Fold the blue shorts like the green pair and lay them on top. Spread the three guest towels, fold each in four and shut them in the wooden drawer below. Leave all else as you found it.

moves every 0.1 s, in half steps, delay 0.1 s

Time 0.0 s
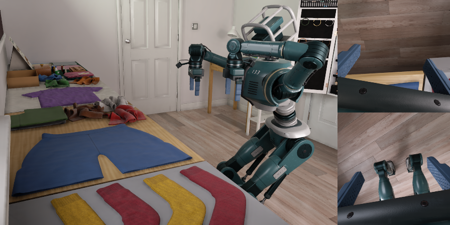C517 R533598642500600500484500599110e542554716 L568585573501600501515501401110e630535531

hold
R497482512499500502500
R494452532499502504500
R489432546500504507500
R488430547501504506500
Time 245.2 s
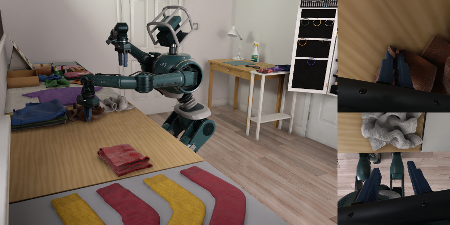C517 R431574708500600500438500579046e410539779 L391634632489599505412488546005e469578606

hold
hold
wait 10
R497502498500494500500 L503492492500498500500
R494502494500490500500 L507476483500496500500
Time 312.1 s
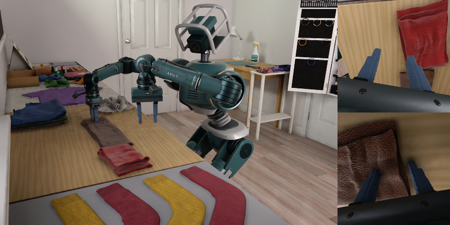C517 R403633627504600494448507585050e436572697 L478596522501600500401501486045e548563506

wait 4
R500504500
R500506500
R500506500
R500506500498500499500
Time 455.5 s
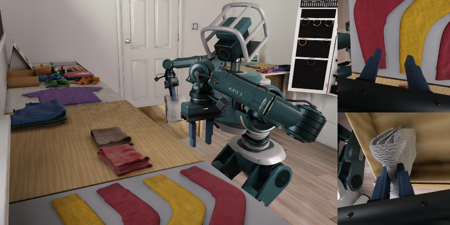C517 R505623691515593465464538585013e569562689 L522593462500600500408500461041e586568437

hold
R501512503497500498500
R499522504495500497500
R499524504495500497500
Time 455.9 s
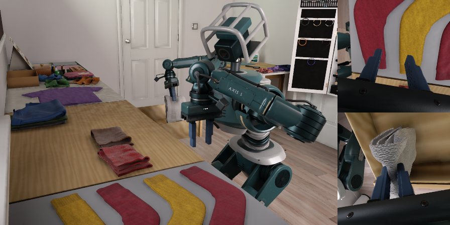C517 R506624691515592465464539585013e569563689 L522593462500600500408500461041e586568437

R498522506496502499500
R497524508496502499500
R496524509494500498500
R495522511
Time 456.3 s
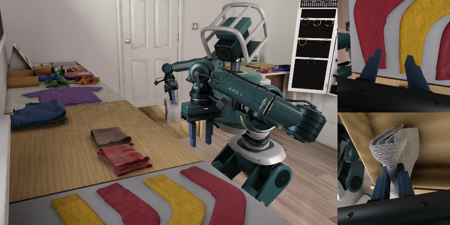C517 R505630692516591461465542584013e567565691 L522593462500600500408500461041e586568437

R495522511498500499500
R494522513
R495522516
R493522517
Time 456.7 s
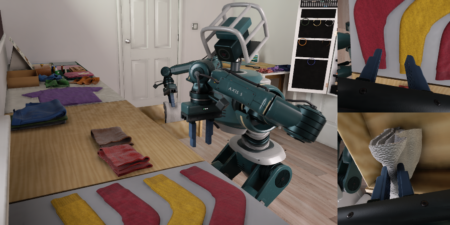C517 R504635695517590460466544583013e564567692 L522593462500600500408500461041e586568437

R491522521
R491520521498500499500
R491520521
R490520522
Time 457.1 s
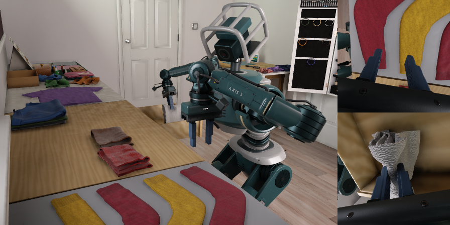C517 R502640699517590459466544583013e560569694 L522593462500600500408500461041e586568437

R488522521
R488520521502500501500
R490520522503500502500
R490520522506500502500
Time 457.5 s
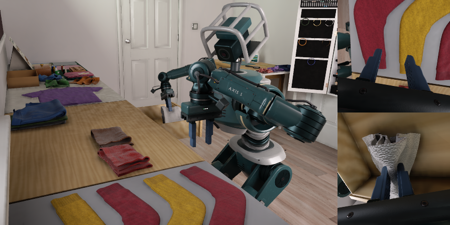C517 R499644704517590460465544583013e555571695 L522593462500600500408500461041e586568437

R490520522508500503500
R491520525509500504500
R488520526509500504500
R488520526509500504500
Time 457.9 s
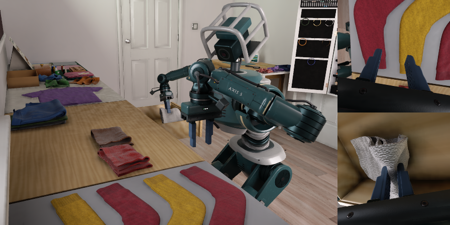C517 R497649709515592465465538585013e553572696 L522593462500600500408500461041e586568437

R489520524509500504500
R489518524511500505500
R489518524511500505500
R489516524509500504500
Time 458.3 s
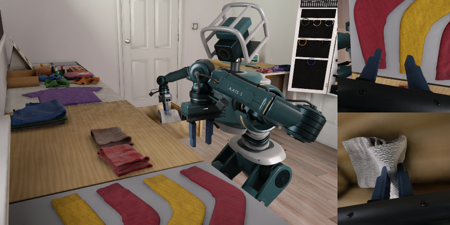C517 R495653714512595472464531588013e550574696 L522593462500600500408500461041e586568437

R490514522509500504500
R490514522511500505500
R490512522511500505500
R490512519511500505500
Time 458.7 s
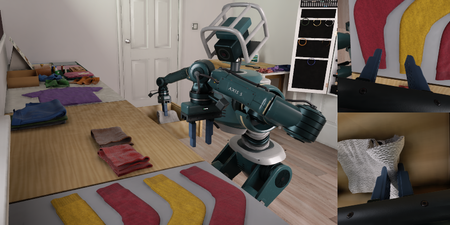C517 R492657720509597479463523590013e548575696 L522593462500600500408500461041e586568437

R491512521512500503500
R491510521512500503500
R491510521511500505500
R492510519511500505500
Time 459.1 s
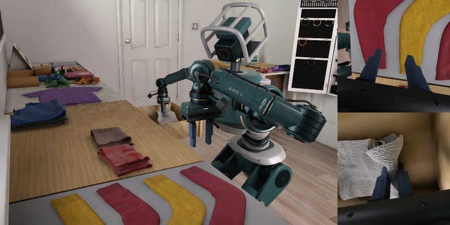C517 R490659724506599487462515592013e547575696 L522593462500600500408500461041e586568437

R492508516511500505500
hold
hold
hold
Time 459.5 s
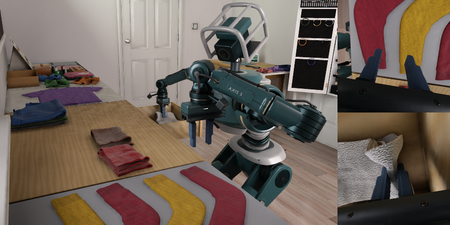C517 R488661727503600493462507592013e547575696 L522593462500600500408500461041e586568437

hold
R498500503500500500507
R497500505500500500510
R498500503500500500506
R498500503500500500508
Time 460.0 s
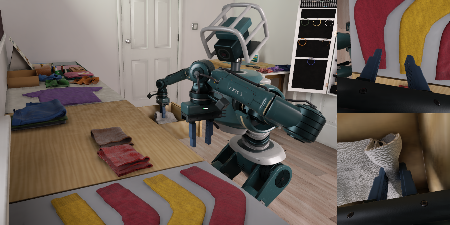C517 R488661728503600493462507592023e546575697 L522593462500600500408500461041e586568437

R498500503
R498500503500500500518
R498498503
R498498503502498501509
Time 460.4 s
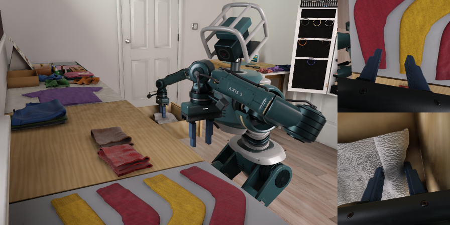C517 R488661728503600493462507592040e546576697 L522593462500600500408500461041e586568437

hold
R499496502
R498490503
R499482502502500501500
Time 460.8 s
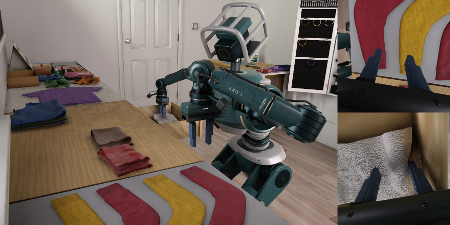C517 R487660729502600494461507592049e546576697 L522593462500600500408500461041e586568437

R499472502504500501500
R499466502504500501503
R501462503
R501462503502502501500
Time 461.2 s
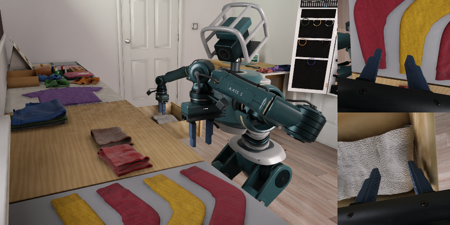C517 R487655729502600496461504592052e548573696 L522593462500600500408500461041e586568437

R500462500502500501500
R501462496502500501503
R503458492
R502456489502498501500
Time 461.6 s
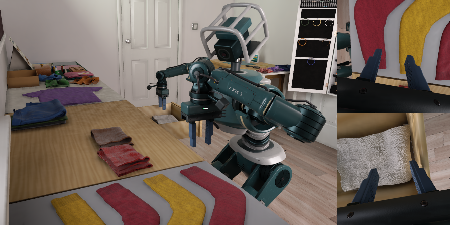C517 R487646729501600497462503592055e550570696 L522593462500600500408500461041e586568437

R503456488
R505454484
R506450480502500501500
R505446477503498499503e522486493
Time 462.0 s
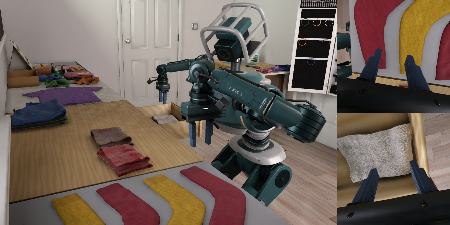C517 R488636727500600498461502592055e554566694 L522593462500600500408500461041e586568437

R507446476
R505450477502500501500
R504468486
hold
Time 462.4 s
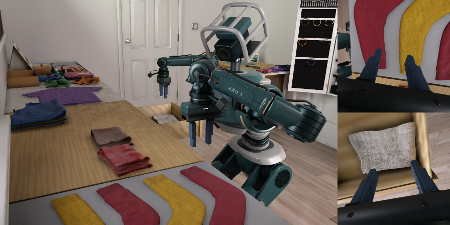C517 R490624721500600500460500592058e559563692 L522593462500600500408500461041e586567437

hold
hold
hold
hold
R482490473
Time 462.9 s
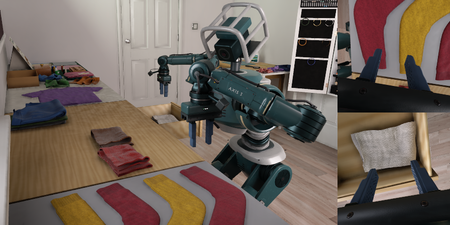C517 R490623721500600500460500592058e560562692 L522593462500600500408500461041e586567437

R461478446
R456474435500498500500
R459476439498498499503
R458478436
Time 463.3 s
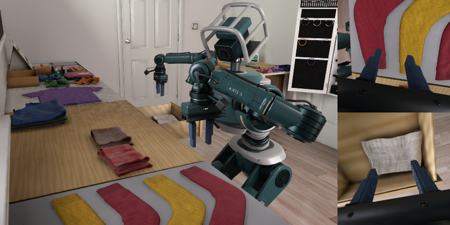C517 R484619712500600501460499592058e557561692 L522593462500600500408500461041e586567437

R459482435
R459486435499498502500
R462488434
R463492433
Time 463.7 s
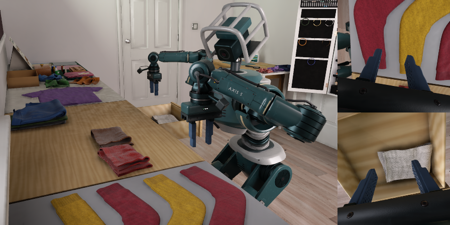C517 R475615697500600500459500591061e550560693 L522593462500600500408500461041e586567437

R462494430498500499500
R462496427
R465496426497498501500
R465496426497498501500
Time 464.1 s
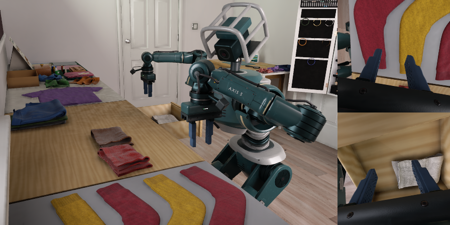C517 R467613682501600499459501591061e541561694 L522593462500600500408500461041e586567437

R464496424497500498500e438528503
R464498421497500498500e435532500
R465498422e431536495
R468498421497500501500
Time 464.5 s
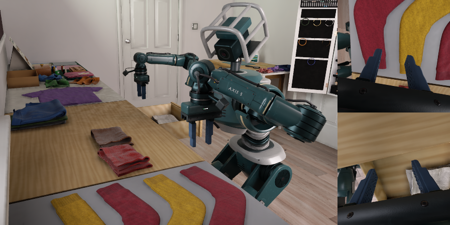C517 R459612665502600497458503591061e528566694 L522593462500600500408500461041e586567437

R469498424
R470498425498498499500
R469498427498498499500
R470500430496500499500
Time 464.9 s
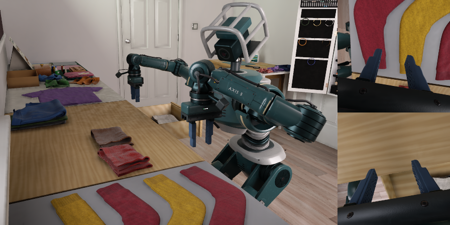C517 R453612648502600496457505590061e512576691 L522593462500600500408500461041e587567437

R474500435
R475500436
R477500440498500499500
R480500444e452520461
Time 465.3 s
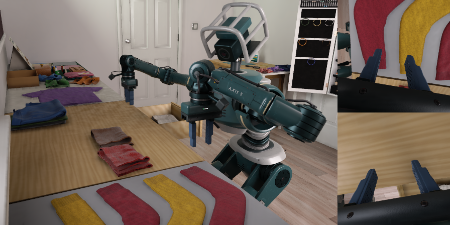C517 R447611633503600494457506590061e496586683 L522593462500600500408500461041e587567437

R480500446497500501500e460506466
R480502451497500501500e467500471
R480502451e466496468
R483502450498500499500e471494471
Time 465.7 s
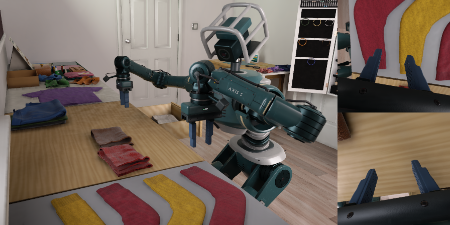C517 R443611620503600493457508590061e487589675 L522593462500600500408500461041e586568437

R483504450e470494469
R481504452498500499500e474494471
R482504455e475486472
R484504456497500501500e479488474
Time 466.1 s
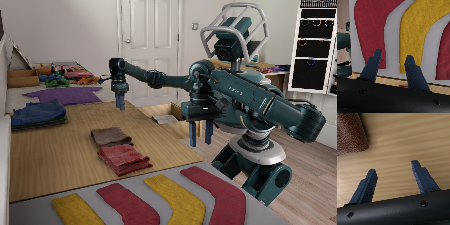C517 R439612610504600492457509590061e480587668 L522593462500600500408500461041e587567437

R485504457e480486475
R485506457
R484506458498500499500
R485506461
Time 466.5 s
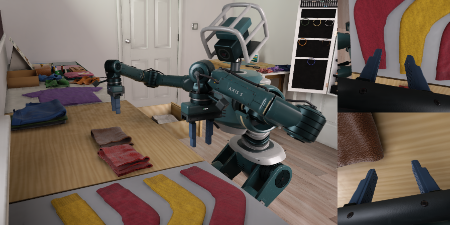C517 R435613600504600491457510590061e475585662 L522593462500600500408500461041e586568437

R486508462
R490508465497498501500
R491508466
R490508467
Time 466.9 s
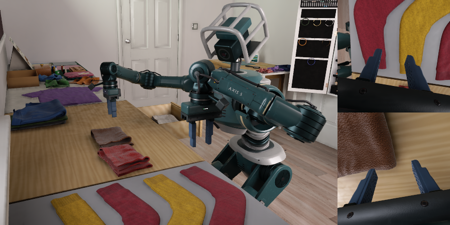C517 R433614591505599490457511590061e472586655 L522593462500600500408500461041e586568437

R489508469
R493508471498500499500
R495508475
R498506484
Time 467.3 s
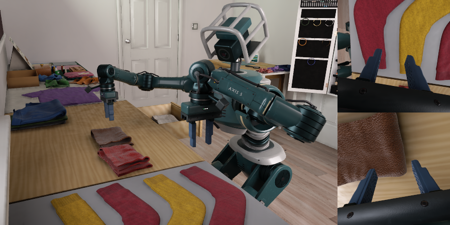C517 R431616584505599489457512589061e469586649 L522593462500600500408500461041e586568437

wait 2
R499500502
hold
R497506501
R494516498
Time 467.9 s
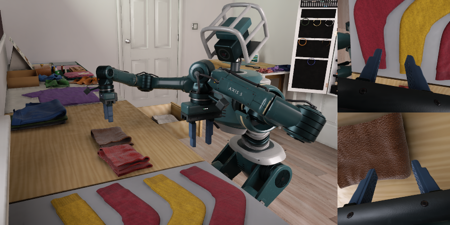C517 R430617582505599489457512589061e468587648 L522593462500600500408500461041e586568437

R491522496
R489524495
R491524496
R491524496500502500500
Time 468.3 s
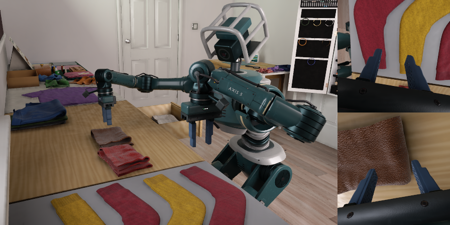C517 R428621582505599489457512589061e468588647 L522593462500600500408500461041e586568437

R491524496
R491524496
R491524496
R491524496
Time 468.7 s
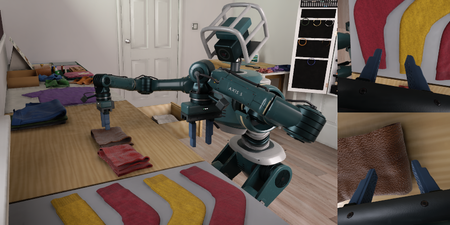C517 R426626581505599489458512590061e468590646 L522593462500600500408500461041e586568437

R492520497
hold
hold
hold
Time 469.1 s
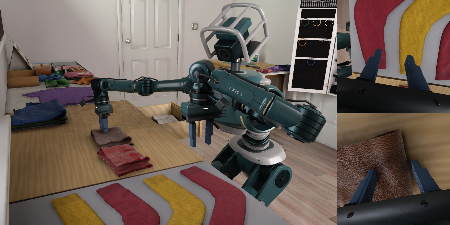C517 R425630580505599489458512590061e468592645 L522593462500600500408500461041e586568437

hold
R500502500
R500504500
R500508500
R501510498
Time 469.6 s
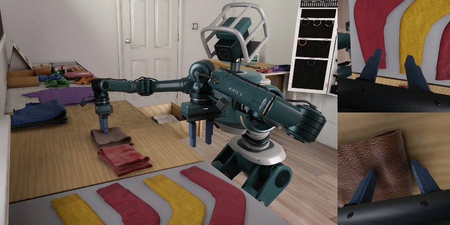C517 R425631580505599489458512590061e468592645 L522593462500600500408500461041e586568437

R501510498
R500508500
R500510500500498500500
R500500500500500500500
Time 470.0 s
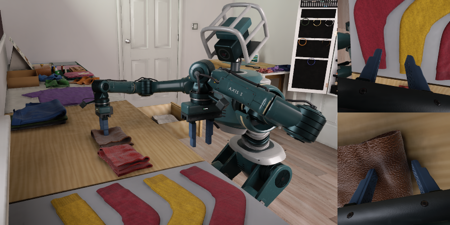C517 R425632580505599488458513590061e468593645 L522593462500600500408500461041e586568437

hold
hold
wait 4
R500504500
R500506500502498501500
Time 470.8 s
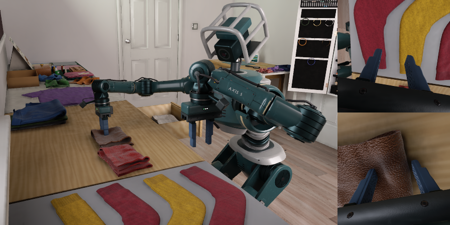C517 R425632580505599488458513590061e468593645 L522593462500600500408500461041e586568437

hold
R501506498
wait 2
R500506500
R501508498502500501497
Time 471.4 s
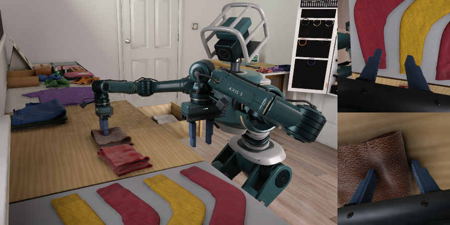C517 R425632580505599489457512589060e468593645 L522593462500600500408500461041e586568437

R502508497
R501508498501500498496
R502508497499500497500
R502508497498500499496
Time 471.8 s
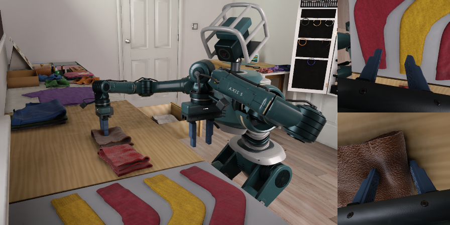C517 R425632579505599488457513589054e468593645 L522593462500600500408500461041e586568437

R502508497
R502508497500500500495
R503508495
R502508497499500497496
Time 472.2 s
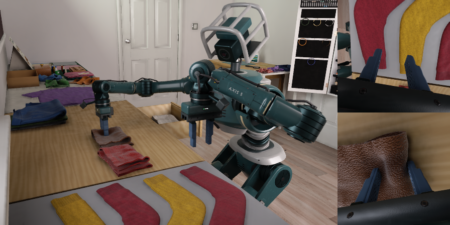C517 R426632579505599486457515589045e468593645 L522593462500600500408500461041e586568437

R503508495
R502508497498500499495
R503508495497500498500
R502508497497500498495
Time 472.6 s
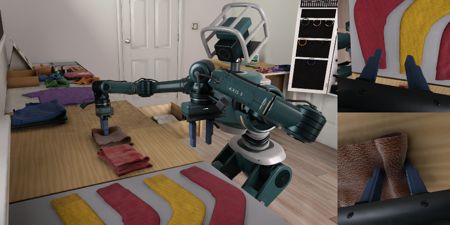C517 R426632578506599485457516589037e468594645 L522593462500600500408500461041e586568437

R502508497
R502508497498500499495
R503508495497500498500
R502508497495500497495
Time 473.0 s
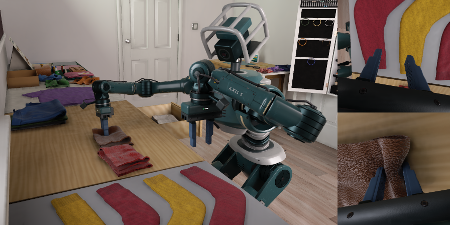C517 R427632577507598482457519588029e468594645 L522593462500600500408500461041e586568437

R502508497495500497500
R502508497496500495495
R501508496
R502508497500500500493
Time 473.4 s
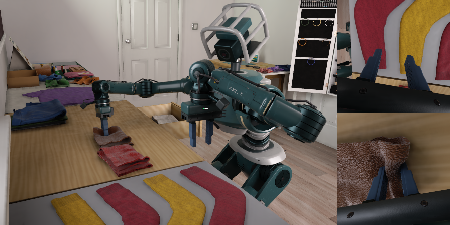C517 R427632576510597478458524587022e469595645 L522593462500600500408500461041e586568437

R503508495
R502508497501502498493
R503508495501500498500
R502508494500500500492
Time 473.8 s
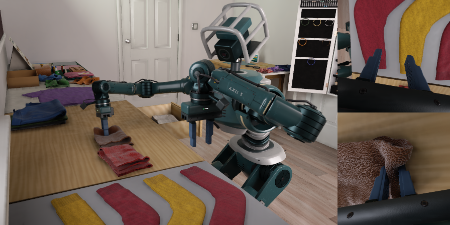C517 R427632575510597478458525587017e469595645 L522593462500600500408500461041e586568437

R502508494
R503508495501500498493
hold
R502508497500500500493
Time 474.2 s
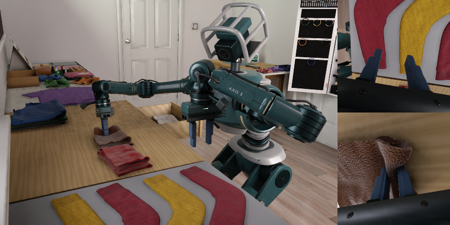C517 R428632574510597477458525587014e468595645 L522593462500600500408500461041e586568437

R501508498
hold
R501508498501500498500
hold
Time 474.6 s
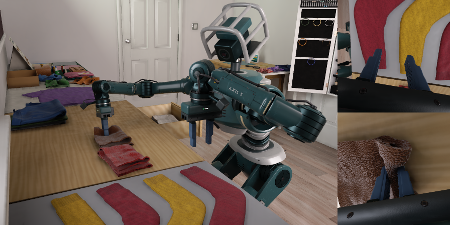C517 R428632574510597477458525587014e468595645 L522593462500600500408500461041e586568437

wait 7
R500506500
R500500500e500494500 L500492500e500490500
R501486498e500480500 L500478500e500478500
R501472498e500468500 L500466500e500466500
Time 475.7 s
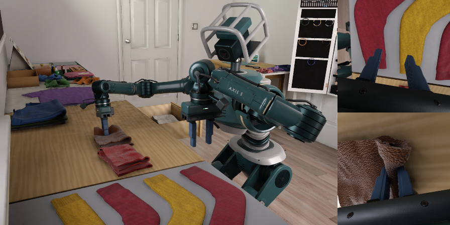C517 R428631574510597477458525587014e468594644 L522592462500600500408500461041e586567437

R500456500e500460500 L500456500e497460501
R499450502e500458500 L500452500e497458501
R500452500e498458499 L500454500e497458501
R500462500e500462500 L500462500e500462500
